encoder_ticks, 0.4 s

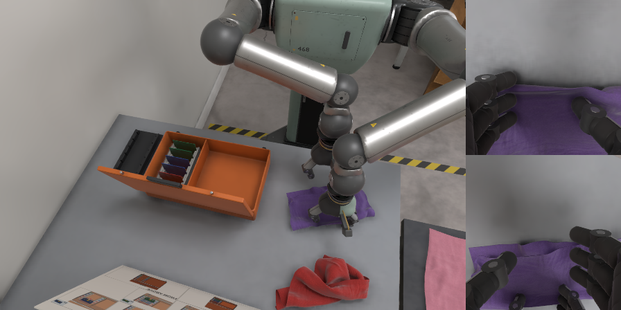R joints 112 1 -105 98 -70 20 73, 448 76 71, -1 3 -100, -42 91 3, 53, tips 0 -36 145, 23 35 147, 0 35 147, -23 34 147. L joints 110 19 -121 91 -66 19 -91, 562 118 19, -1 1 -100, 31 -95 -1, 55, tips 0 38 145, 23 -35 147, 0 -35 147, -23 -34 146. Torso joints 591. Base. Camera 959 26 896, -51 -23 -83, -29 95 -9
3323,2057,849,3159,1251,2275,2880,53,0,-36,145,23,35,147,0,35,147,-23,34,147,3300,2269,675,3086,1292,2261,1007,55,0,38,145,23,-35,147,0,-35,147,-23,-34,146,591,0,0,2048

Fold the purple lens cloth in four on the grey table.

3323,2057,849,3158,1251,2276,2879,54,0,-37,145,23,35,147,0,35,147,-23,35,147,3302,2261,661,3074,1294,2263,962,53,0,35,145,23,-35,147,0,-35,147,-23,-35,146,591,0,0,2048
